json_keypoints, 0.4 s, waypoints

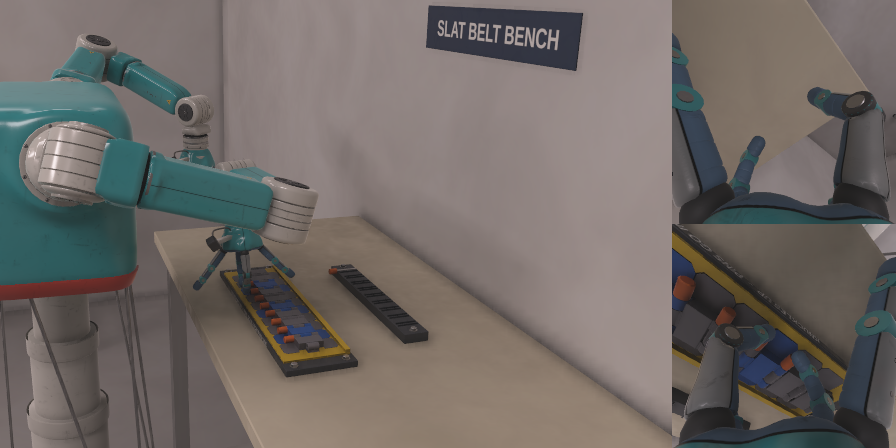R 343 10 32, 5 -7 -100, 8 99 -7, 27, tips 0 -20 123, 92 0 112, 0 20 123, -95 0 110. L 324 399 106, 1 0 -100, -100 -1 -1, 62, tips 0 37 123, 97 0 108, 0 -38 123, -96 0 108. Base. Camera 8 -1377 586, 34 90 -29, 94 -35 3
{"right": {"points": [337.2, 18.5, 151.4, 341.3, -13.3, 33.4, 344.9, 33.5, 30.3], "thumb": [0.0, -20.5, 122.7], "index": [92.5, 0.0, 111.9], "middle": [0.0, 20.1, 123.0], "ring": [-94.6, 0.0, 110.0]}, "left": {"points": [322.4, 398.9, 226.3, 282.7, 398.4, 105.9, 364.5, 399.6, 106.7], "thumb": [0.0, 37.4, 122.8], "index": [96.6, 0.0, 108.1], "middle": [0.0, -37.8, 123.1], "ring": [-96.4, 0.0, 108.1]}, "base": [0.0, 0.0, 0.000]}

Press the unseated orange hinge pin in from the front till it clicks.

{"right": {"points": [331.7, 16.6, 163.3, 336.9, -16.2, 45.4, 341.5, 32.6, 42.2], "thumb": [0.0, -20.0, 122.8], "index": [96.4, 0.0, 108.2], "middle": [0.0, 21.1, 123.5], "ring": [-96.6, 0.0, 108.1]}, "left": {"points": [324.3, 398.8, 225.7, 284.4, 398.3, 105.4, 366.2, 399.5, 106.0], "thumb": [0.0, 37.5, 122.8], "index": [96.9, 0.0, 108.5], "middle": [0.0, -38.2, 123.1], "ring": [-96.9, 0.0, 107.7]}}
